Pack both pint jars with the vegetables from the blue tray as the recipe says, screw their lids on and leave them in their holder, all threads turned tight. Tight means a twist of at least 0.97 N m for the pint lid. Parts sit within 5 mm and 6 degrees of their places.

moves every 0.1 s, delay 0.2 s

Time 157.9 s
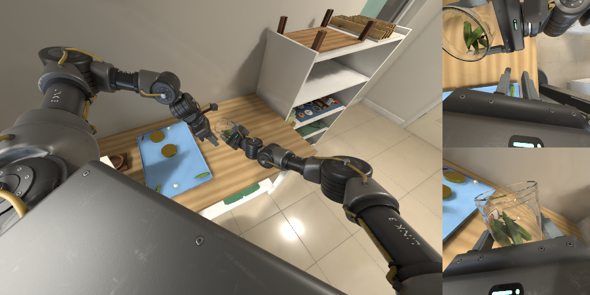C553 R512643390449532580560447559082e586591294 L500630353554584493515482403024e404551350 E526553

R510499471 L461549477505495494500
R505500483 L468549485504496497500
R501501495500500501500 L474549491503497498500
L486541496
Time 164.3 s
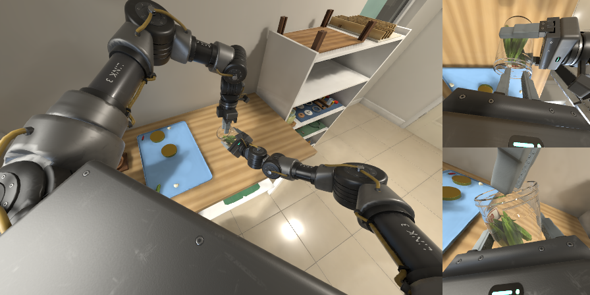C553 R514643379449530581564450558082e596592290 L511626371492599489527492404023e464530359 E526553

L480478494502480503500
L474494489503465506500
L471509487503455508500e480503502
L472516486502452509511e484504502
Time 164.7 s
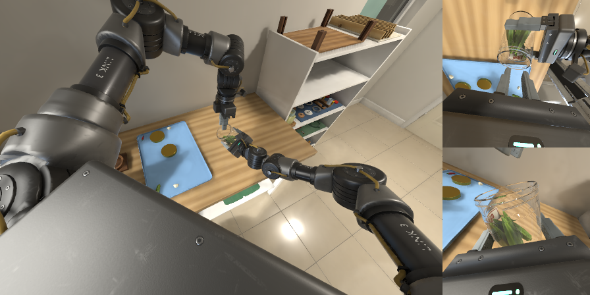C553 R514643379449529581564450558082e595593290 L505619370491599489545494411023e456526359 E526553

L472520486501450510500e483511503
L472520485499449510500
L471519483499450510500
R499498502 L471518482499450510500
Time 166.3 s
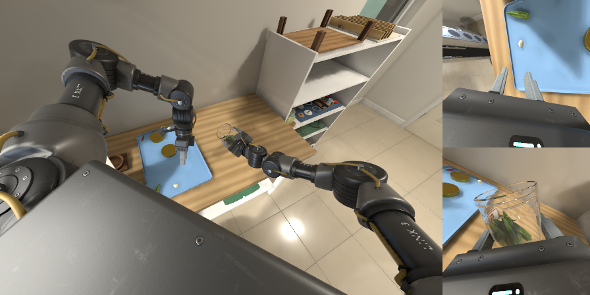C553 R515644379450531581562447559082e595592291 L462644339489590457485541590034e418549357 E526553

L462511482497457527500
L461511481492458527500e480511489
L460513482486459525500e482514489
L459516483483461521500e482518489
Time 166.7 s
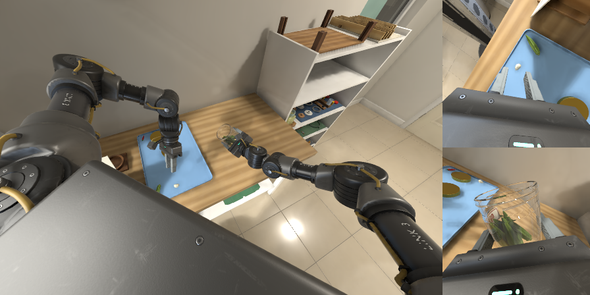C553 R515644379449531581561447559082e596592291 L447649331489585449423525559034e407555352 E526553

L466523486484468515500
L476531490487477509500
L487533494492488504500
R502499499 L497528497
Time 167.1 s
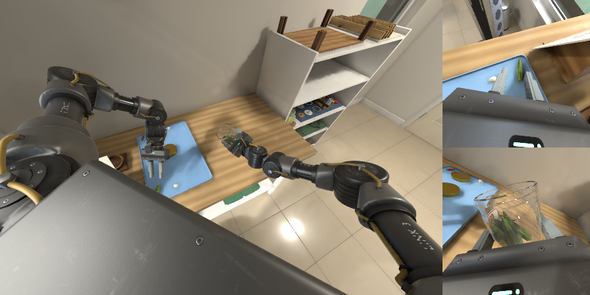C553 R515643379449531581561447559082e596591291 L432655324499569428400504506034e400561348 E526553

L501517499
L501506499501500500500
hold
hold
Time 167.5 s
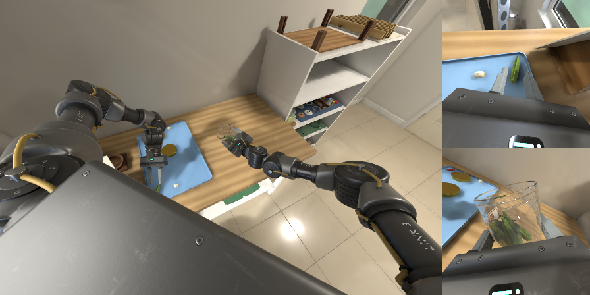C553 R515643379449531581561447559082e596591291 L428667323504564423400501495034e404570348 E526553

hold
hold
hold
R500499500
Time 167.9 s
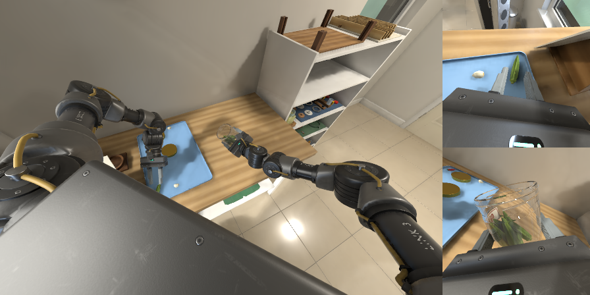C553 R515643379450531581561447559082e596591291 L428667323505564423400501495034e404570348 E526553

R500499500
hold
L500500500
hold
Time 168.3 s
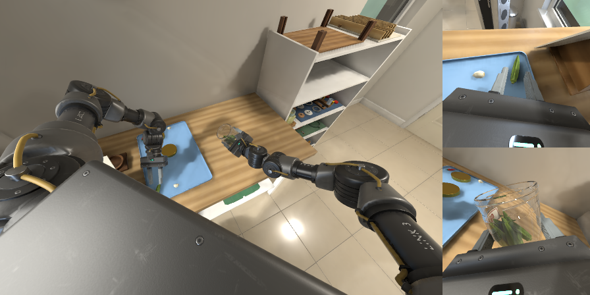C553 R515643379449531581561447559082e596591291 L428667323504564423400501495034e403570348 E526553

hold
L500509498500501501500
L499518496500502501500
L499521495500502501500
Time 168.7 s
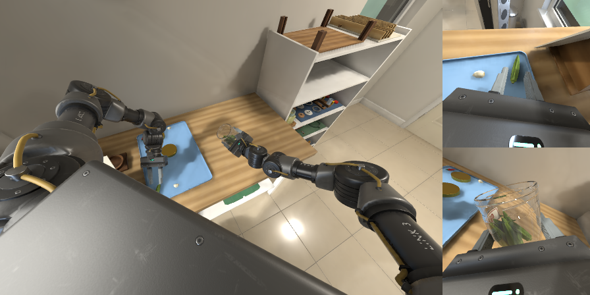C553 R515643379449531581561447559082e596591291 L428667323504564423400501495034e403570348 E526553

L500519495
L500513496
L500506498500500500478
hold
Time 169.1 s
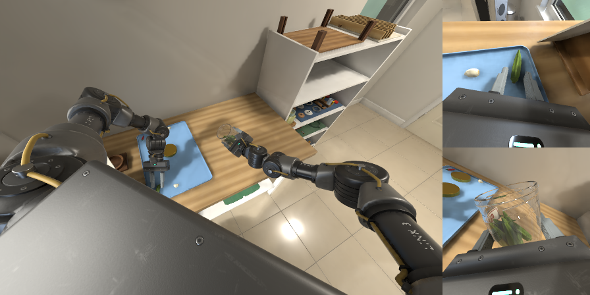C553 R515643379449531581561447559082e596591291 L428676321502564423400499497034e408576348 E526553

hold
hold
hold
hold
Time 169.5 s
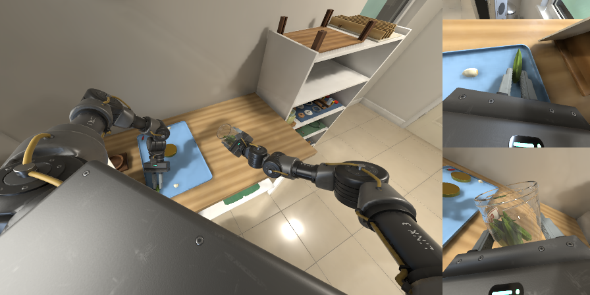C553 R515643379449531581561447559082e596591291 L428676321502564423400499497017e408577348 E526553

L500497500
L501483500501500500500
L502467500502502499500
R500499499 L509456501507509496500
L516454502512517493500
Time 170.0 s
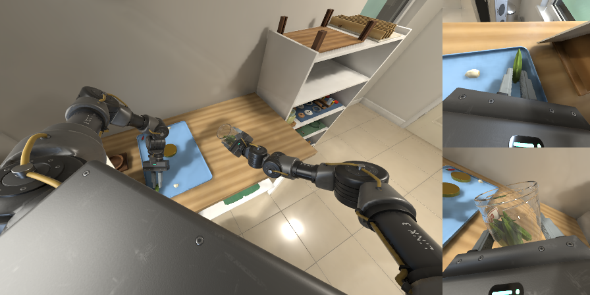C553 R515643379449531581561447559082e596591291 L428672321502565424400500497017e407575348 E526553

L526464505518527487500
L532478507520534482500e500477503
L535485508519539476500e503482504
L534487508515539472500e502486503
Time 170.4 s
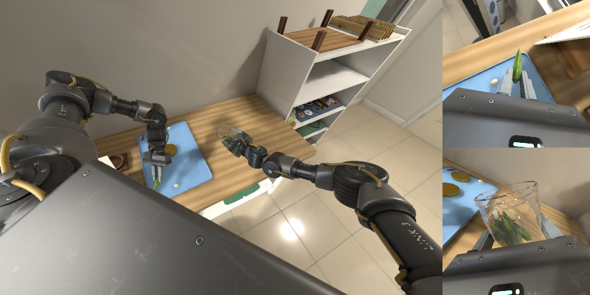C553 R515643379449531581561447559082e596591291 L436656323492579439404511527017e399562347 E526553

L533488507509539470500e497491499
L531488507504540470500e499494500
L529488509501542473500e507495505
L528487512501544477500
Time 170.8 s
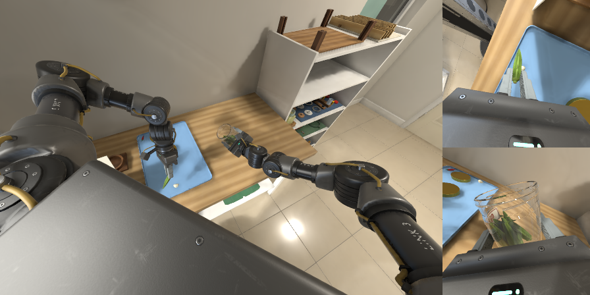C553 R515643379449531581561447559082e596591291 L450650326498591459443533576017e399555348 E526553

L525488515504546481500
L521488517509546485500
L516487520514546486500
L513487521516546486500e509484506
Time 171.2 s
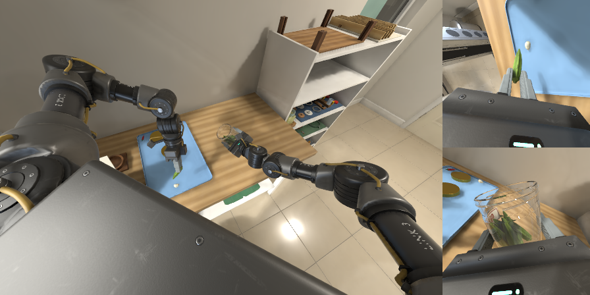C553 R515644379449531581561447559082e595591291 L460646331502593462511538592017e404553351 E526553

L511487522515545484500
L512487523512545481500
L513487523508545480500
L512486524506546481500
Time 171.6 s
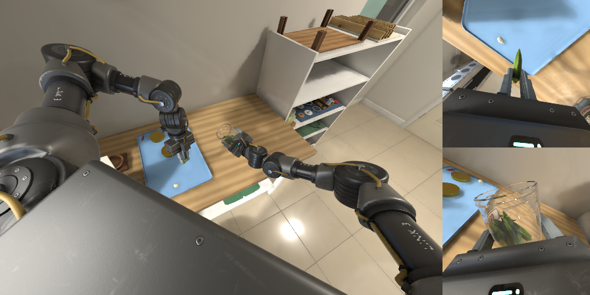C553 R515643379449531581561447559082e595591291 L466640341504598481571510569017e408548353 E526553

L512484523506548485500e497490498
L511483523508549490500e508485504
L512482521512548495500
L511481521516547497500
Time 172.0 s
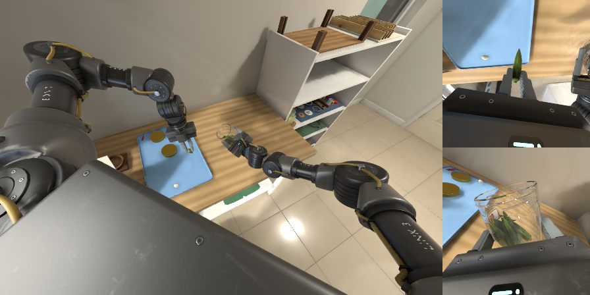C553 R515643379450531581561447559082e596591291 L471634350516597482598485510017e404545350 E526553

L509481520519547497500
L508480520519547494500
L507481520518546491500e487490492
L508481520517546488500
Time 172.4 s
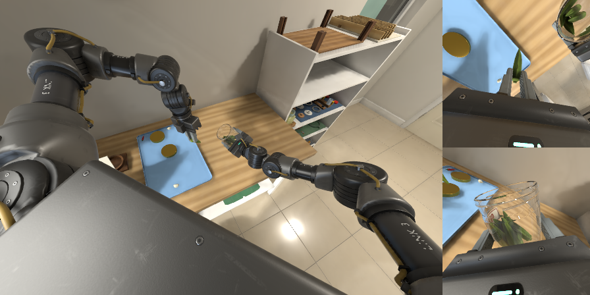C553 R515644379449531581561447559082e595592291 L475627359514599495581486443017e409540352 E526553

L511483519514543486500
L515487518510537487500
L519498513506524491500
L521506507503511495500
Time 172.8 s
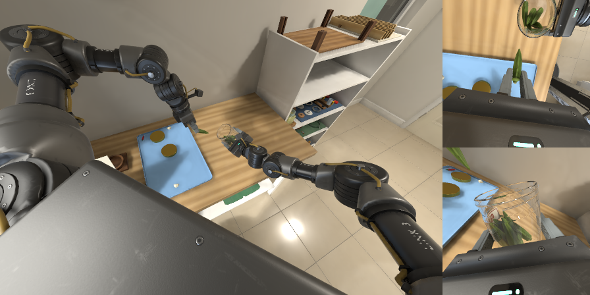C553 R515643379449531581561447559082e596591291 L479620367531595503530494405017e402537349 E526553

L516507502
hold
hold
hold
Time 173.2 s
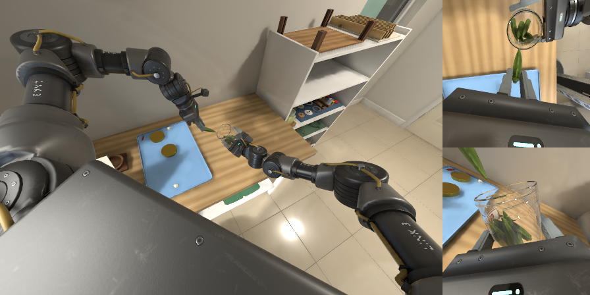C553 R515644379449531581561447559082e595591291 L486621370537593501514496401017e404540350 E526553

hold
hold
L509505501500501500500
L518509503500502500500
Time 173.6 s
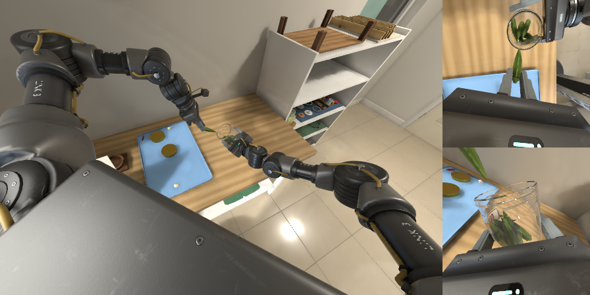C553 R515643379450531581561447559082e596591291 L486621370537593502514496401017e404540350 E526553

L524512503
L525512503
L525513502
L525513502e525504510
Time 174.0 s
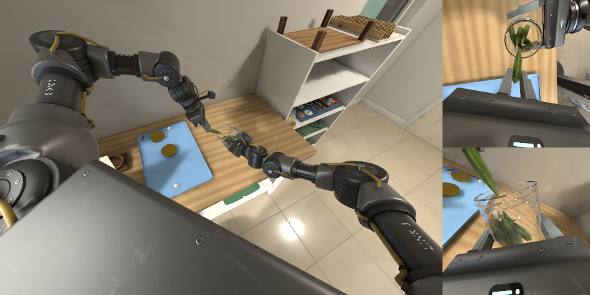C553 R515643379450531581561447559082e596591291 L493625371537593501512496401017e410541353 E526553

L524513502
L524512502
L523511502
L520510502500500500510
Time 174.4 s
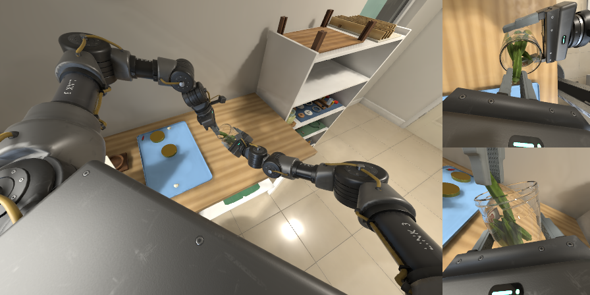C553 R515644379449531581561447559082e596591291 L503631372537593501512496401017e420543357 E526553

L512506501500500500507
hold
hold
hold
